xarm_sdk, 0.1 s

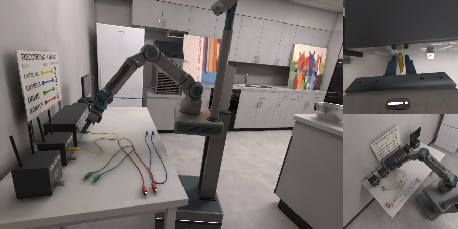R 674 305 62, 50 14 -86, 27 -96 0, 21. Base. Camera 211 1207 470, -2 -96 -29, -100 -1 8
arm.set_servo_cartesian([673.8, 305.0, 62.0, 179.9, -31.2, 15.8])
arm.set_gripper_position(160)
base.move(0.0, 0.0, 0.0)

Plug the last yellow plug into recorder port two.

arm.set_servo_cartesian([660.8, 301.8, 62.8, 179.9, -31.2, 15.9])
base.move(0.1, 0.0, 0.0)
